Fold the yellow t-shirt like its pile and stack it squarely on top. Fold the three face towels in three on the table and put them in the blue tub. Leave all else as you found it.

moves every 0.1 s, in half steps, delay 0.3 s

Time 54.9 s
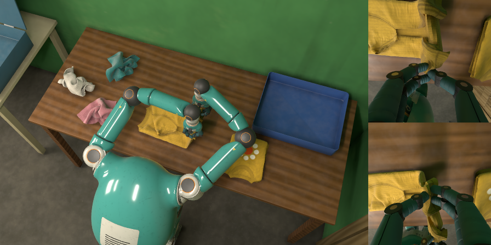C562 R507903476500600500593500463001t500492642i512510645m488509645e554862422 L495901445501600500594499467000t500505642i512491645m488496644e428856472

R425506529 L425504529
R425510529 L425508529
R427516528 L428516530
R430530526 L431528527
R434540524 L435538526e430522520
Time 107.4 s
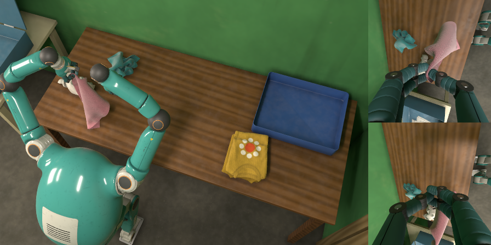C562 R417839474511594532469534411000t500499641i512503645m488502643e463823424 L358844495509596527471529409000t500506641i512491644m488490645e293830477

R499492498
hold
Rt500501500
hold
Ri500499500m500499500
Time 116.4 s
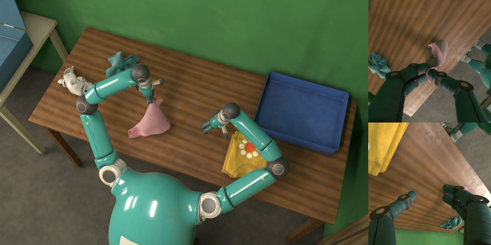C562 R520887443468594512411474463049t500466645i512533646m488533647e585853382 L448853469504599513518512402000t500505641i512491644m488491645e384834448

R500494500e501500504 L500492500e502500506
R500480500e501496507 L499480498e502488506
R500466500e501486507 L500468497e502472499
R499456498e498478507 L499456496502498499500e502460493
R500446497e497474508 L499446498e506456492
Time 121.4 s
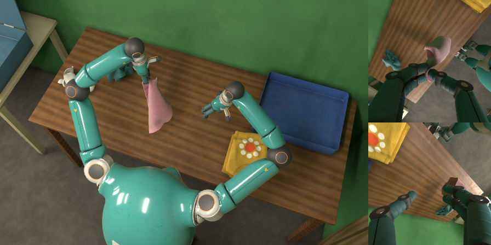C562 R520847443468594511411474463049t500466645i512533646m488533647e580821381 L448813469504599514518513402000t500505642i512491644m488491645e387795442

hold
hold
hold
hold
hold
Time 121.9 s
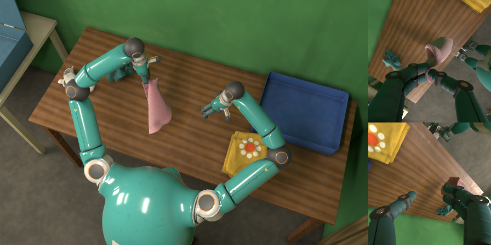C562 R520847443468594511411474463049t500466645i512533646m488533647e580821381 L448813469504599514518513402000t500505642i512491644m488491645e387795442

hold
hold
hold
hold
hold
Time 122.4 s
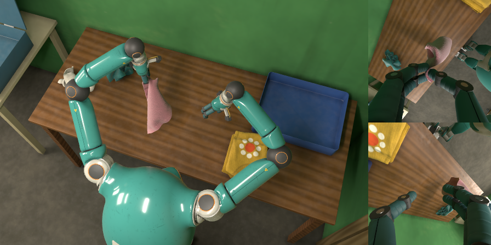C562 R520847443468594511411474463049t500466645i512533646m488533647e580821381 L448813469504599514518513402000t500505642i512491644m488491645e387795442

hold
R498500501501498502500 L502500499499502498500
R493506501505490509500 L502502493499512498500
R487510500509482513500 L504502486500524500500e492490491
R486512502510476518500 L506502482500530500500e488486486
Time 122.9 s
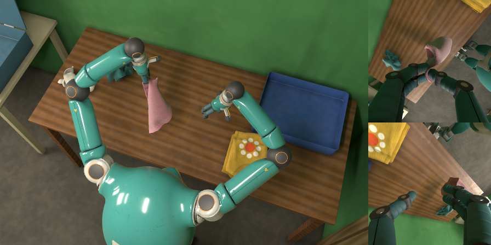C562 R520847443468594511411474463049t500466645i512533646m488533647e580821381 L448813469504599514518513402000t500505642i512491644m488491645e387795442

R483512501511474519500 L504502480500530500500i500514494e487486485
R484516503511474519500 L506506482500530500500m500515494e488488486
R484516503513476518500 L506504482500530500500e490490488
R484512503511476519500 L504502483500530500500e492496494
R483514501510476518500 L504504480499530498500e494502500
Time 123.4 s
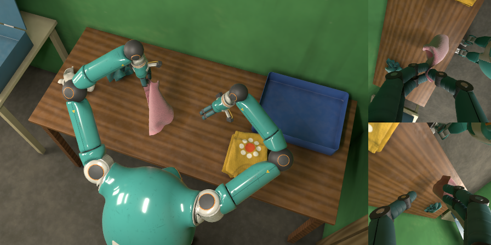C562 R517850444454588512422467447049t500466645i512533646m488533647e582826380 L449814465507599512498512401000t500505642i512491645m488491645e384793439

R483514504510476518500 L506504482497530500500m500515493
R483514504511474519500 L506502482500530500500
R484512503511474519500 L506504482500532500500
R484514503511476519500 L504504483500530500500
R483514504511476519500 L504504483500530500500
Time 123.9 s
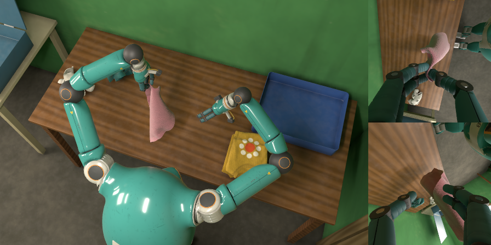C562 R512853445438578508442462428049t500466645i512533646m488533647e584835381 L451815461511599509471512405000t500506642i512491645m488492645e382793438

R484514503511476517500 L506504482498530501500
R484514503511476517500 L506504482497530500500
R483514504511476519500 L506504482499530498500e498502501
R481516503511474519500 L506504482500530500500t500484491e497500500
R481514503510474518500 L506504482500530500500
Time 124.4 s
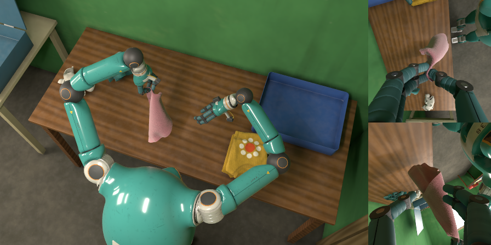C562 R507857445424565499470463412049t500466645i512533646m488533647e583846384 L453817455513599506443512419000t500506642i512491645m488492645e382795440

R483514504510476518500 L506504482500532500500
R483518504510476518500 L505508485500532500500
R483514504511476519500 L507504484500530500500
R483512504513476518500 L506502482499530498500
R483514504511476517500 L506504482499530498500
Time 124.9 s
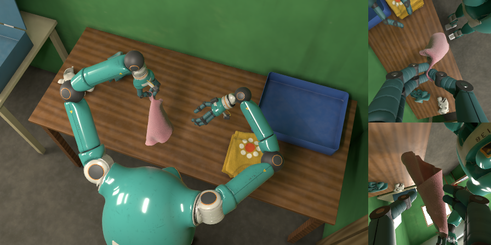C562 R502860446416553487495469405049t500466645i512533646m488533647e579853389 L454818451514599502424512436000t500506642i512491645m488492645e382795440

R483514504510476518500 L506504482500530500500
R483514504511476519500 L506504482498530501500e507500502
R483514504511476519500 L506504482498530501500e507500502
R481514503510476518500 L506504482500530500500e505502503
R480514504511474517500 L506504482499530498500
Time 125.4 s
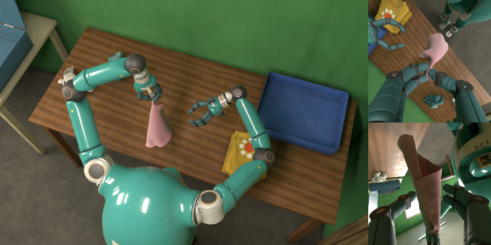C562 R497864447413540472521480404049t500466645i512533646m488533647e572862396 L456819446514599499409513460000t500505642i512491645m488492645e383797442

R480514504513474518500 L506504482499530498500i500514494
R483514504510478518500 L505506485500528500500t500484492
R490508503506486510500 L503502492500518500500
R496502501
Lt500484491i500515493m500515493
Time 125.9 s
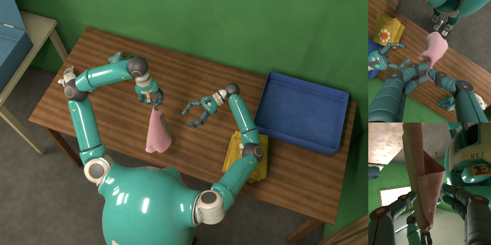C562 R492867447415529456545496411049t500466645i512533646m488533647e561867404 L457820441513599494402513487000t500505642i512491645m488492645e385798443

Li500516493
hold
hold
hold
hold
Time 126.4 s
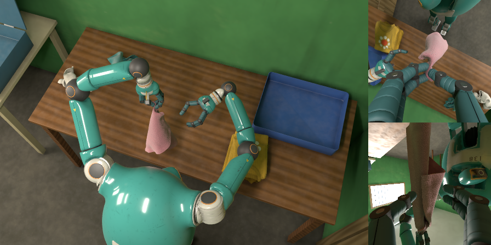C562 R491868447417526451551501414049t500466645i512533646m488533647e558868406 L458820440513599493401513495000t500505642i512491645m488492645e386798444

hold
hold
hold
hold
hold
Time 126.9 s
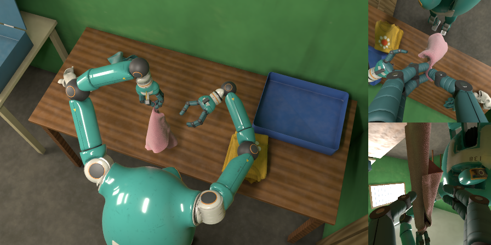C562 R491868447417526451551500414049t500466645i512533646m488533647e558868406 L458820440513599493401513495000t500505642i512491645m488492645e386798444

hold
hold
hold
hold
hold
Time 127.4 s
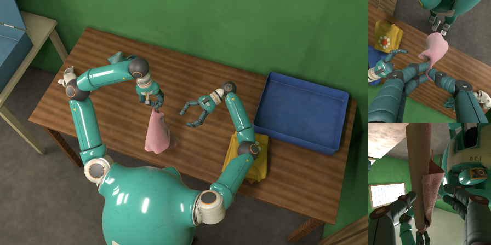C562 R491868447417526451551500414049t500466645i512533646m488533647e558868406 L458820440513599493401513495000t500505642i512491645m488492645e386798444

hold
hold
hold
hold
hold
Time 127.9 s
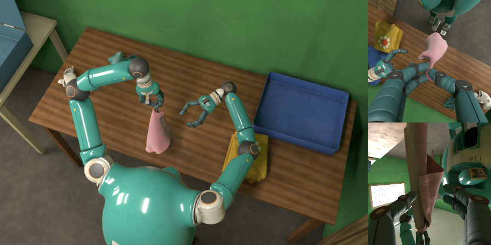C562 R491868447417526451551500414049t500466645i512533646m488533647e558868406 L458820440513599493401513495000t500505642i512491645m488492645e386798444

hold
hold
hold
hold
hold
